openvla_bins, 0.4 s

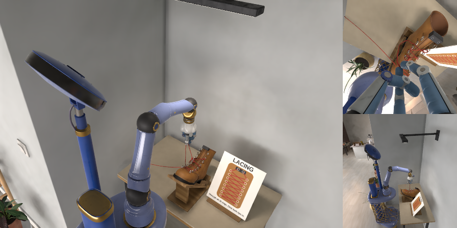R 90 158 1572, -2 82 57, 78 37 -50, 14, tips 0 27 99, 9 5 147, -7 2 146. Base. Camera 2174, 2 -82 -57

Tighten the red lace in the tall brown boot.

128 128 128 128 128 128 18 128 128 127 128 128 128 128 128 128 128 128 128
